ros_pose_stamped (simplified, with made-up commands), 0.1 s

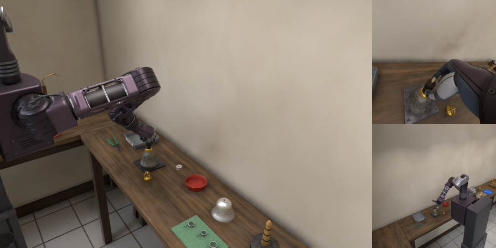R 494 -72 130, 25 22 -94, 67 -74 0, 14, tips 13 20 104, 13 59 105, 5 36 63, -8 34 55, -18 33 50. Base. Camera -146 -967 768, 62 64 -46, 72 -69 1
pose: {position: {x: 0.4937, y: -0.0717, z: 0.1299}, orientation: {x: -0.920, y: -0.355, z: -0.157, w: 0.061}}
gripper: {position: 0.0145}
thumb: {thumb_x: 0.0130, thumb_y: 0.0204, thumb_z: 0.1043}
index: {index_x: 0.0132, index_y: 0.0586, index_z: 0.1054}
middle: {middle_x: 0.0053, middle_y: 0.0364, middle_z: 0.0626}
ring: {ring_x: -0.0085, ring_y: 0.0338, ring_z: 0.0551}
little: {little_x: -0.0181, little_y: 0.0328, little_z: 0.0499}
base: {forward: 0.0000, left: 0.0000, turn_left: 0.000}

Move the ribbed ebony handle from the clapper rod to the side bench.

pose: {position: {x: 0.4958, y: -0.0701, z: 0.1243}, orientation: {x: -0.920, y: -0.355, z: -0.157, w: 0.061}}
gripper: {position: 0.0090}
thumb: {thumb_x: 0.0130, thumb_y: 0.0244, thumb_z: 0.1043}
index: {index_x: 0.0132, index_y: 0.0536, index_z: 0.1054}
middle: {middle_x: 0.0053, middle_y: 0.0364, middle_z: 0.0628}
ring: {ring_x: -0.0085, ring_y: 0.0338, ring_z: 0.0556}
little: {little_x: -0.0179, little_y: 0.0329, little_z: 0.0498}
